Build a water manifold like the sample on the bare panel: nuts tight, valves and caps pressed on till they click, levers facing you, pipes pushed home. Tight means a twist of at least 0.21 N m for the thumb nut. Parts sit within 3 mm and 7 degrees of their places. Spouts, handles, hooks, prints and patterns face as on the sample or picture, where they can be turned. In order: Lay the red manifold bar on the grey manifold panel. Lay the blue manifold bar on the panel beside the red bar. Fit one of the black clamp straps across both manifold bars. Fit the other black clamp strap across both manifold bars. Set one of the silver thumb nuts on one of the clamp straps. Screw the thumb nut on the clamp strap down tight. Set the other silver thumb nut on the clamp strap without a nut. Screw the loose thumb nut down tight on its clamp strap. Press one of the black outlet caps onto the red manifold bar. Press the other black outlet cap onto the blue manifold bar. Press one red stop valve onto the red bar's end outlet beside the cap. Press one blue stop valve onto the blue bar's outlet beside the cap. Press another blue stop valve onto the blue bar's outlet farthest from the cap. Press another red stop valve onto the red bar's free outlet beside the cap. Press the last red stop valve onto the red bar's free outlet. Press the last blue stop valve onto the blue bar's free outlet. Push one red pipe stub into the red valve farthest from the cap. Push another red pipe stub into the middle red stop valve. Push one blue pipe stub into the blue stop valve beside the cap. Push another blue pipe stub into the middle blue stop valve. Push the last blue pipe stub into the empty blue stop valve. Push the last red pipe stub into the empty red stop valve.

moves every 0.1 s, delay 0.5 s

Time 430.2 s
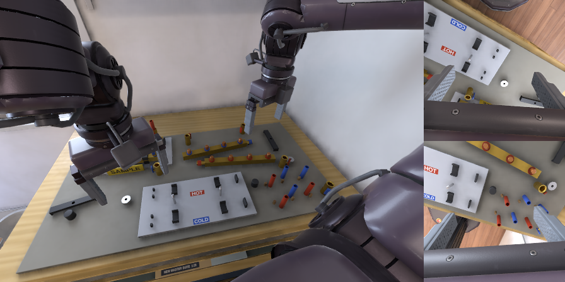C542 R535574349500600499583501556110e582498290 L460574301500600500417500444110e432484224

hold
hold
hold
hold
R499498498 L499498498
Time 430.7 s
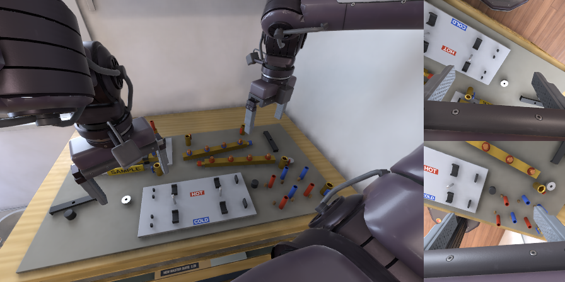C542 R535573350500600500583500556110e584498292 L461574302500600500417500444110e433484226

R500495499e499495502 L500495499e501496503
R501490499e499490502 L501490499e501490503
R500484499e499484502 L500485499e501485503
R500479498e498481502 L500480498e501482502
R500475498e497478500 L500475498e501480500
